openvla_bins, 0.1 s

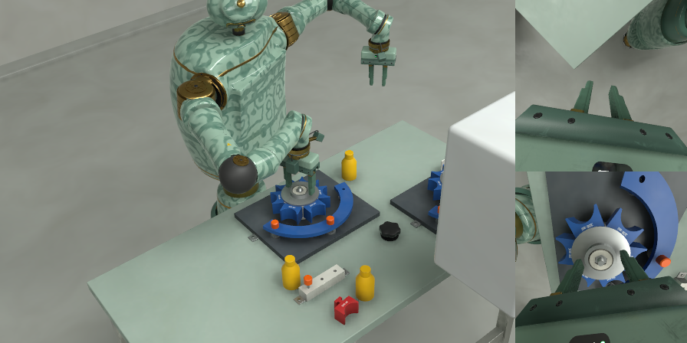R 124 44 1877, 9 80 60, 82 28 -49, 67. L 410 -307 2195, 8 81 58, -96 -10 27, 30. Base. Camera 1244, -8 -80 -59

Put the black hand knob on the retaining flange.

136 123 119 127 119 122 180 128 128 128 128 128 128 70 128 128 128
